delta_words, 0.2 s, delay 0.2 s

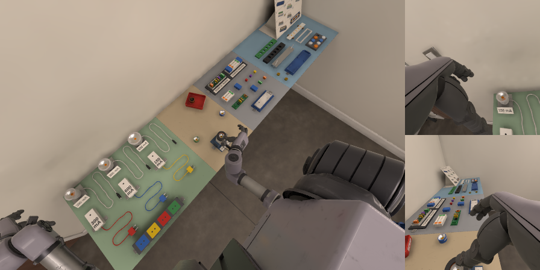R 163 795 325, -26 70 66, 85 -15 50, 80, tips 15 0 124, 25 94 125, 5 94 125, -11 40 66, -27 38 59. L -599 636 -76, -12 98 15, 96 15 -25, 96, tips 15 12 123, 26 -105 124, 5 -106 125, -16 -106 122, -40 -102 103. Base. Camera 998, 0 93 36, 100 0 0

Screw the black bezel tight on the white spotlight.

done
